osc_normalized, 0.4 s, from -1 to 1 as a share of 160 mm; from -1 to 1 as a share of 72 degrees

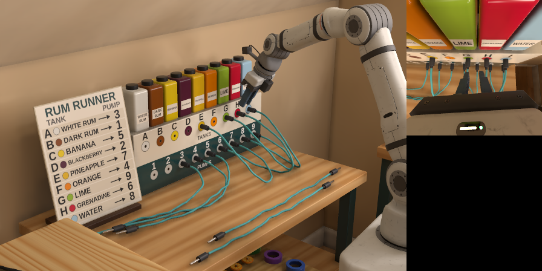R 686 -200 216, 50 0 -87, 0 -100 0, 23. Base. Camera -349 1429 799, 56 -76 -34, -80 -59 -1

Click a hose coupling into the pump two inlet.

[-0.312, 0.650, -0.113, 0.003, 0.000, 0.260, 0.59, 0.000, 0.000, 0.000]
